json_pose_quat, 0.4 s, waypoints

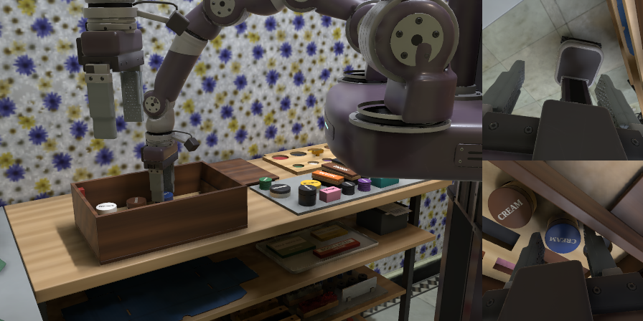R 532 -229 61, 1 0 -100, -11 -99 0, 53. L 442 216 338, 0 0 -100, 0 -100 0, 94. Camera 176 853 484, 14 -95 -29, -99 -14 -1
{"right": {"position": [0.532, -0.229, 0.061], "rotation": [0.002, 0.998, -0.057, 0.005], "gripper": 0.053}, "left": {"position": [0.442, 0.216, 0.338], "rotation": [0.000, -1.000, 0.000, 0.001], "gripper": 0.094}}

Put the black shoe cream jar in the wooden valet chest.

{"right": {"position": [0.494, -0.240, 0.150], "rotation": [0.002, 0.998, -0.057, 0.004]}, "left": {"position": [0.441, 0.216, 0.339], "rotation": [0.001, -1.000, -0.001, 0.001]}}
